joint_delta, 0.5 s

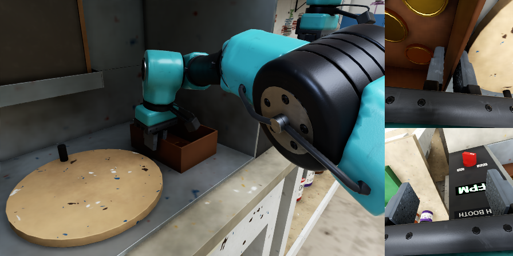R joints -9 23 86 -20 75 15, 614 -303 255, 0 0 -100, 0 100 0, 94. L joints -21 69 43 -25 68 31, 842 17 51, 17 1 -99, -5 100 0, 16. Camera 369 362 346, 64 -65 -40, -71 -71 2

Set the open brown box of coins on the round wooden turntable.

L503508494501497492484
